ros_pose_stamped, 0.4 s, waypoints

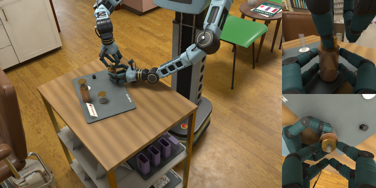R 468 -156 881, -8 -2 -100, 26 -97 -1, 27, tips 18 -21 131, 19 22 131, -19 7 127, -19 -7 126. L 484 -147 830, 34 -94 -9, -94 -34 0, 35, tips 19 25 131, 19 -26 131, -19 -26 131, -19 25 131. Base. Camera 1267 643 1647, -59 -46 -66, -58 81 -5
right_pose: {position: {x: 0.4680, y: -0.1560, z: 0.8813}, orientation: {x: 0.991, y: 0.131, z: -0.043, w: 0.002}}
right_gripper: {position: 0.0270}
right_thumb: {thumb_x: 0.0175, thumb_y: -0.0214, thumb_z: 0.1306}
right_index: {index_x: 0.0186, index_y: 0.0219, index_z: 0.1309}
right_middle: {middle_x: -0.0186, middle_y: 0.0073, middle_z: 0.1266}
right_ring: {ring_x: -0.0186, ring_y: -0.0072, ring_z: 0.1264}
left_pose: {position: {x: 0.4836, y: -0.1471, z: 0.8296}, orientation: {x: 0.606, y: -0.422, z: 0.552, w: 0.387}}
left_gripper: {position: 0.0346}
left_thumb: {thumb_x: 0.0186, thumb_y: 0.0249, thumb_z: 0.1308}
left_index: {index_x: 0.0186, index_y: -0.0259, index_z: 0.1310}
left_middle: {middle_x: -0.0186, middle_y: -0.0259, middle_z: 0.1309}
left_ring: {ring_x: -0.0186, ring_y: 0.0250, ring_z: 0.1309}
base: {forward: 0.0000, left: 0.0000, turn_left: 0.000}

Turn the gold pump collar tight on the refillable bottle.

right_pose: {position: {x: 0.4775, y: -0.1623, z: 0.9067}, orientation: {x: 0.991, y: 0.129, z: -0.043, w: 0.002}}
right_gripper: {position: 0.0334}
right_thumb: {thumb_x: 0.0185, thumb_y: -0.0237, thumb_z: 0.1305}
right_index: {index_x: 0.0186, index_y: 0.0247, index_z: 0.1308}
right_middle: {middle_x: -0.0186, middle_y: 0.0194, middle_z: 0.1294}
right_ring: {ring_x: -0.0186, ring_y: -0.0193, ring_z: 0.1293}
left_pose: {position: {x: 0.4830, y: -0.1478, z: 0.8296}, orientation: {x: 0.607, y: -0.419, z: 0.555, w: 0.384}}
left_gripper: {position: 0.0202}
left_thumb: {thumb_x: 0.0186, thumb_y: 0.0046, thumb_z: 0.1244}
left_index: {index_x: 0.0186, index_y: 0.0071, index_z: 0.1163}
left_middle: {middle_x: -0.0186, middle_y: 0.0065, middle_z: 0.1176}
left_ring: {ring_x: -0.0186, ring_y: -0.0062, ring_z: 0.1174}
base: {forward: 0.0002, left: 0.0001, turn_left: 0.001}
